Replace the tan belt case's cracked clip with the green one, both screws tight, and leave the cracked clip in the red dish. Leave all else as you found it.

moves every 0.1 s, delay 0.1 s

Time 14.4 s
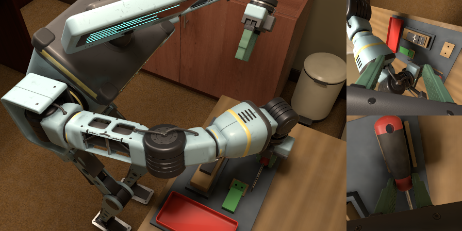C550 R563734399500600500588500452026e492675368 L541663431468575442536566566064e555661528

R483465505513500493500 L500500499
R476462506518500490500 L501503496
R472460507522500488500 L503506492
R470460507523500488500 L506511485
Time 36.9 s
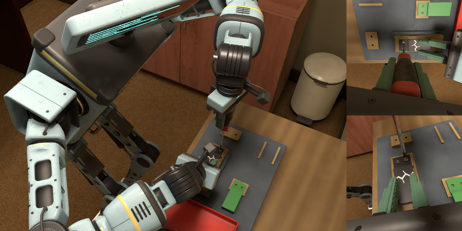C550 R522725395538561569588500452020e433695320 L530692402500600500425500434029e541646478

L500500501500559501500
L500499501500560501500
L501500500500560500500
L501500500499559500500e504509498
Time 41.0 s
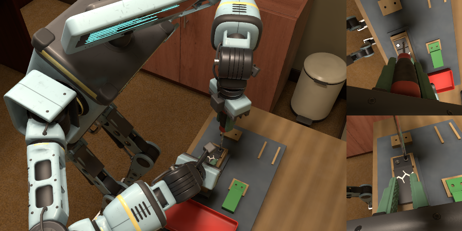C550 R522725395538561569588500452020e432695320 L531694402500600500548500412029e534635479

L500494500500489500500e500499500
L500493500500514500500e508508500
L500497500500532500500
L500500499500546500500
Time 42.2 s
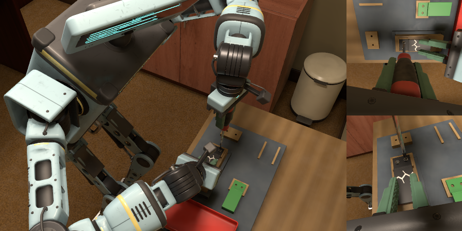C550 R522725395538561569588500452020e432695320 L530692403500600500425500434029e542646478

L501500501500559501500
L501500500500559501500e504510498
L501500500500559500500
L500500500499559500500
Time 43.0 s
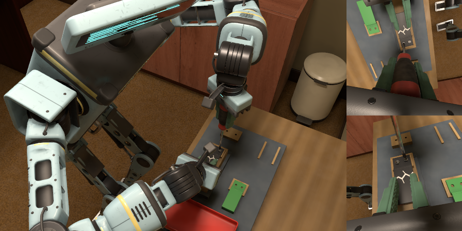C550 R522725395538561569588500452020e433695320 L531692403500600500452500588029e546657476

L501500499500559500500
L501500500500559500500
L501500500500555500500e501505499
L501500499500535500500
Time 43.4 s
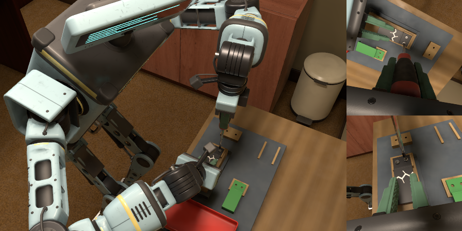C550 R522725395538561569588500452020e432695320 L531692403500600500539500592029e547661475

L500499499
L500500500500502500500
L500500500
L500501500
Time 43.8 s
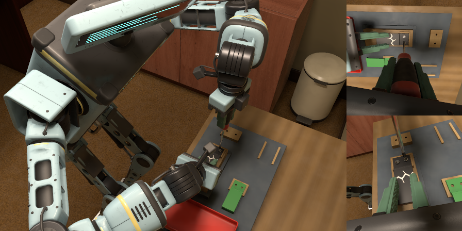C550 R522725395538561569588500452020e432695320 L531692403500600500565500576029e547661474

L500506500e501499503
L500511500500497500500e502501503
L500508500500484500500e501499503
L500504500500468500500e500497502
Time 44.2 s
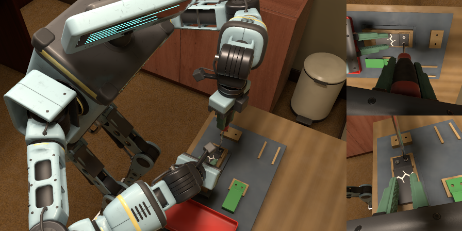C550 R522725395538561569588500452020e432695320 L531694403500600500564500577029e547661475

L500504500501454501500e499495502
L500504500501444501500e499494503
L499504500500440501500e499493503
L499504500500440500500e498491503
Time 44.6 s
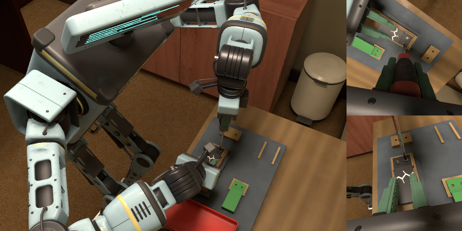C550 R522725395538561569588500452020e433695320 L531694403500600500506500600029e547658476

L499504500500440500500e498491504
L499504499500440501500e497490503
L499504499500440501500e497491502
L499504499500440501500e497492501
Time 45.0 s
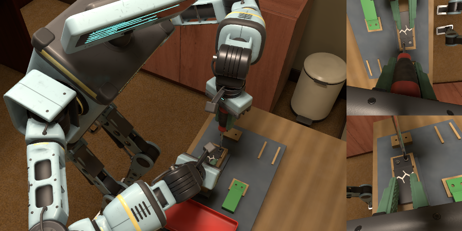C550 R522725395538561569588500452020e432695320 L531694403501600500426501567029e545653478

L499504499500440501500e496490502
L500504498500440501500
L500504498500440501500
L500504498500440500500
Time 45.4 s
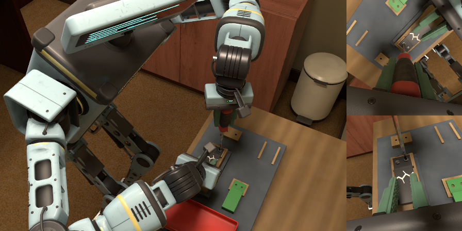C550 R522725395538561569588500452020e432695320 L531694403500600500401500484029e543649478

L500504498500439500500
L501504499500440500500e492486501
L501504499500440500500e491486500
L501504499500440500500e490486500
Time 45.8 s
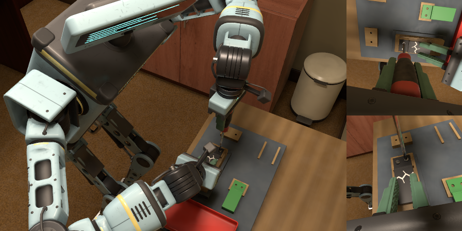C550 R522725395538561569588500452020e432695320 L531694403500600500451500413029e540643479

L501504499501439500500
L501504499501440500500
L501504500501440500500
L501503500501444500500
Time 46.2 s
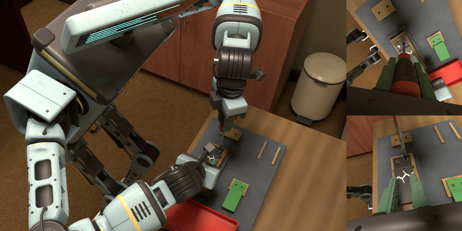C550 R522725395538561569588500452020e433695320 L531694402500600500528500404029e536637479

L501499500501465500500e487487499
L500494500501489500500
L500493500500514500500
L500497500500532500500
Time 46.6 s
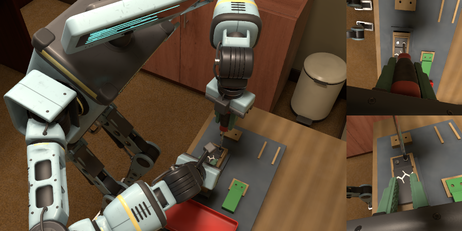C550 R522725395538561569588500452020e433695320 L531693402500600500579500439029e531632479

L500500500500546500500
L500500499499555500500e510511500
L500500500499559500500
L499500500500559500500
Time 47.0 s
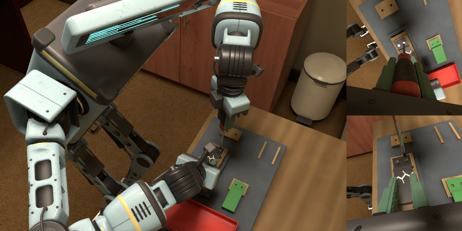C550 R522725395538561569588500452020e433695320 L531692402500600500527500404029e535637479

L499500500500559500500
L500499500500559500500
L500500501500560500500e508512499
L500500501499560500500
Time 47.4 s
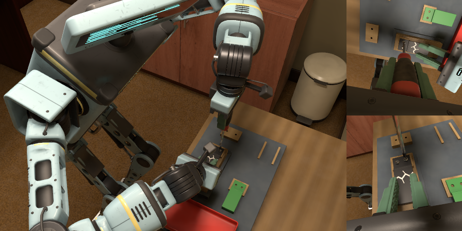C550 R522725395538561569588500452020e433695320 L531692403500600500441500419029e540643479

L500500500499559500500
L500500500500559500500
L501500500500559500500e505511497
L501500501500559500500
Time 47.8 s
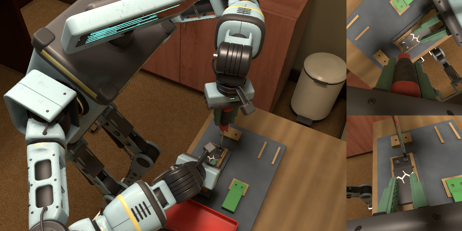C550 R522725395538561569588500452020e432695320 L530692403500600500400500495029e543649478

L501500501500559500500
L501500500500560500500
L501500500500560500500e503509497
L500500500500559500500
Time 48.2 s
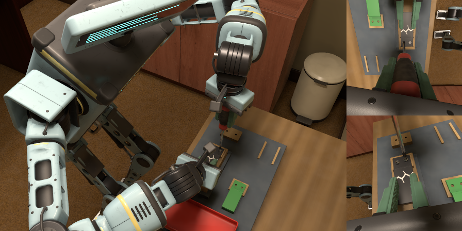C550 R522725395538561569588500452020e432695320 L531692403500600500434500575029e545654477

L501499500500559500500
L501500499500560500500
L501500499500560500500
L500500499500555500500e501507497
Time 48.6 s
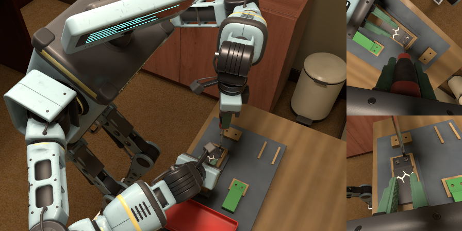C550 R522725395538561569588500452020e432695320 L531692403500600500518500598029e546658476

L500500499500534500500
L500500500500512500500
hold
hold
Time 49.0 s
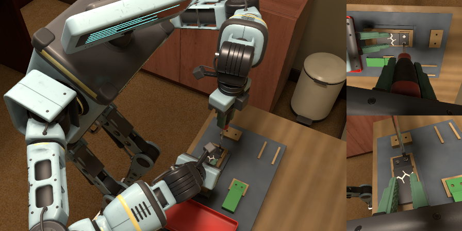C550 R522725395538561569588500452020e432695320 L531692403500600500565500576029e547660475

L501506499500501500500e500497502
L501511499500499500500e499492503
L500508500500491500500e499493503
L500504500500480500500e500499500
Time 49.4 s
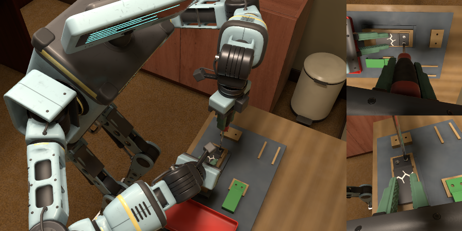C550 R522725395538561569588500452020e432695320 L531694403500600500565500576029e547659476

L500504500501463500500e500500500
L500504500501448501500
L499504500500441500500
L499504500500439500500
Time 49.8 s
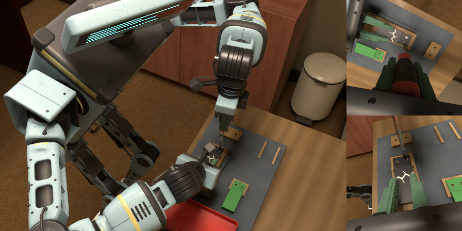C550 R522725395538561569588500452020e432695320 L531694403500600500519500598029e546657476

L499504500500439500500
L500504500500440501500
L500504499500440501500e496489503
L500504499500440500500
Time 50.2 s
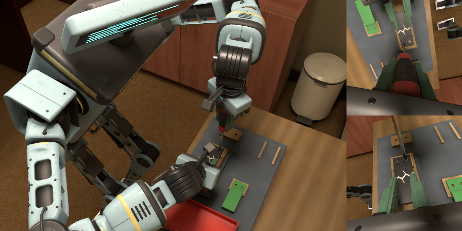C550 R522725395538561569588500452020e432695320 L531694403500600500435500576029e545653478

L499504499500440500500
L499504499500440500500
L500504499500439500500
L500504498501439500500e492486501
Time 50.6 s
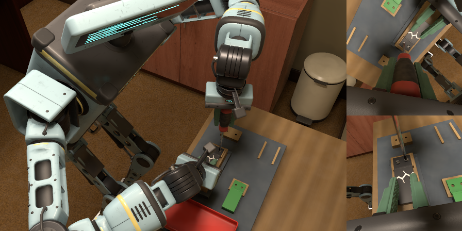C550 R522725395538561569588500452020e433695320 L531694403500600500400500497029e543648479

L501504498501440500500e491485501
L501505499500440500500e491486501
L501505499500439499500
L501505499501440499500
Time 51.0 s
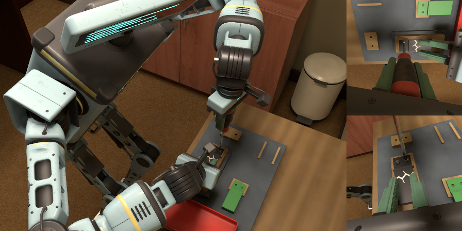C550 R522725395538561569588500452020e432695320 L531694403499600500440499420029e539642479

L501505499501441500500
L501504499501446500500
L501499500501469500500
L501494500501492499500
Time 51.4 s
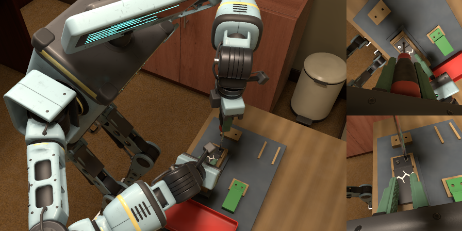C550 R522725395538561569588500452020e433695320 L531694402499600500522500402029e535636479

L500493500500501500500
hold
L500499500
hold
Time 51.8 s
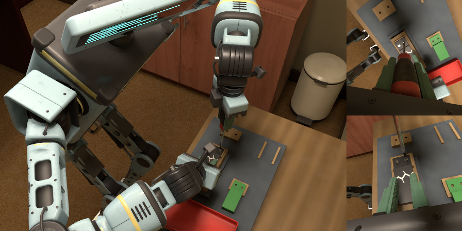C550 R522725395538561569588500452020e433695320 L531692402500600500528500404029e534635479

R500502499
R499500499 L501496500500501499500e504504501
R500498500 L503492502499503499500e507506503
R501496502496500502500 L511490509498510499500e515510513
R503494504492500504500 L520490518496519499500e524515524
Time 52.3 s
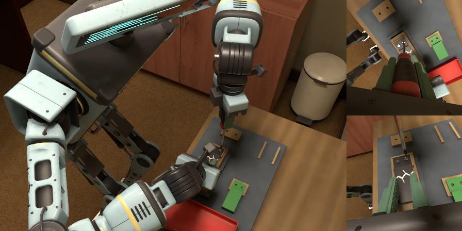C550 R522724394538562569588500452020e433695320 L531691403500600500526500403029e535637480

R506496508487500507500 L531493527494528499500
R508500510482500511500 L538497533492535498500
R508502511479500513500 L539498535492538497500
R508502511477500513500 L539497535492538497500
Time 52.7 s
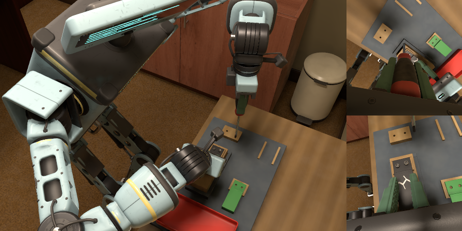C550 R524723397530577556588500452020e443687323 L544687413501600491486491401029e546643495

R507502510477500513500e548466526 L538497534492537497500
R507501510477500513500 L538498535492538497500
R507501510477500512500 L538498535492538496500
R507501510479500511500 L538497535491538497500
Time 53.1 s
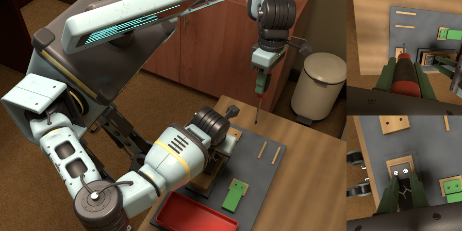C550 R527724401513596525588501452020e463673334 L560686429497598479435482426029e553653514

R505500507484500509500 L537497535492538497500e503516527
R503500504490500506500 L535498533492535497500
L527498525494528497500
R500500500499500501500 L518499517496519498500e500503506
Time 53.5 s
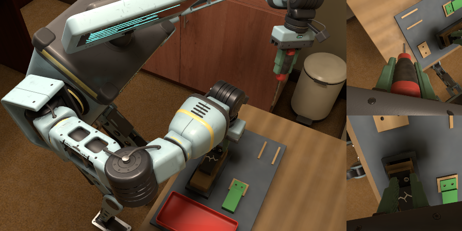C550 R529724404500600501588500452020e476666347 L576685444487595471406479474029e555661526

L508499508498510499500
L502499502
hold
hold
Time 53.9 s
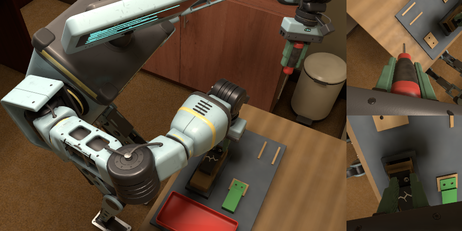C550 R529724404499600500588500452020e477666348 L581685449483594470402480492029e555662528

R500502500
R500503499
R500505498
R500506497
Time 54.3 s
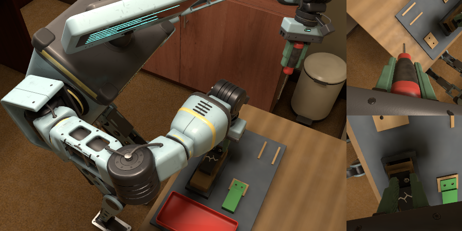C550 R529724404499600500588500452020e477666348 L581685449483594470402480492029e555662528

R500505498
R501504499
R501503500
R500502500
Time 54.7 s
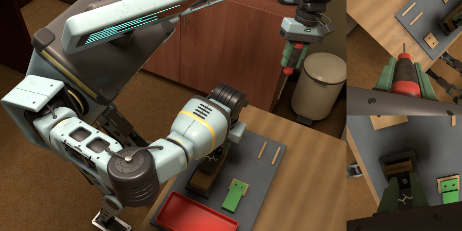C550 R529727403499600500588500452020e476667347 L581685449483594470402480492029e555662528

hold
hold
R500502500500500500480
R500501500
hold
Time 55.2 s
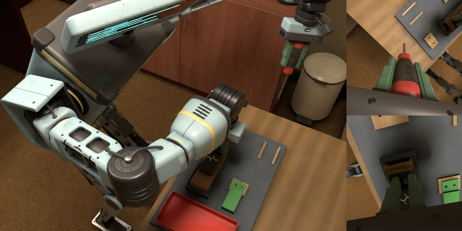C550 R529727403500600500588500452008e476668347 L581685449484594470402480492029e555662528

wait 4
R500500500
R500498500
R500495500
R500493501
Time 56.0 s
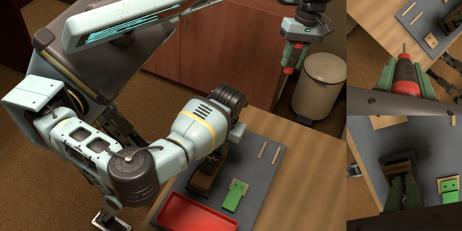C550 R529726403499600500588500452007e476667347 L581685449483594470402480492029e555662528

R503493504
R506494509
R512496517
R517500523
